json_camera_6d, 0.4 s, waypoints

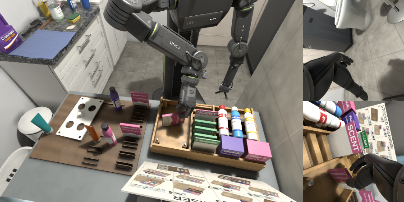R 117 42 662, -38 63 68, 17 77 -62, 22, tips 13 22 105, 20 57 105, 5 57 105, -8 34 56, -18 32 50. L 572 -84 1369, -22 22 95, -88 37 -29, 81, tips 13 10 103, 18 -89 104, 3 -90 105, -11 -90 102, -24 -88 86. Base. Camera 1428, -4 -63 -78
{"right": {"position": [0.117, 0.042, 0.662], "rotation": [0.909, 0.124, 0.398, 0.165, 0.769, -0.618], "gripper": 0.022, "thumb": [0.013, 0.022, 0.105], "index": [0.020, 0.057, 0.105], "middle": [0.005, 0.057, 0.105], "ring": [-0.008, 0.034, 0.056], "little": [-0.018, 0.032, 0.050]}, "left": {"position": [0.572, -0.084, 1.369], "rotation": [0.416, 0.902, -0.116, -0.882, 0.370, -0.291], "gripper": 0.081, "thumb": [0.013, 0.010, 0.103], "index": [0.018, -0.089, 0.104], "middle": [0.003, -0.090, 0.105], "ring": [-0.011, -0.090, 0.102], "little": [-0.024, -0.088, 0.086]}, "base": [0.000, 0.000, 0.000]}

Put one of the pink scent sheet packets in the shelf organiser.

{"right": {"position": [0.117, 0.052, 0.675], "rotation": [0.909, 0.131, 0.397, 0.162, 0.765, -0.624], "gripper": 0.011, "thumb": [0.013, 0.028, 0.105], "index": [0.020, 0.050, 0.105], "middle": [0.005, 0.051, 0.105], "ring": [-0.009, 0.034, 0.056], "little": [-0.018, 0.032, 0.050]}, "left": {"position": [0.572, -0.084, 1.369], "rotation": [0.417, 0.902, -0.116, -0.882, 0.370, -0.291], "gripper": 0.081, "thumb": [0.013, 0.010, 0.103], "index": [0.018, -0.089, 0.104], "middle": [0.003, -0.090, 0.105], "ring": [-0.011, -0.090, 0.102], "little": [-0.024, -0.088, 0.086]}, "base": [0.000, 0.000, 0.000]}
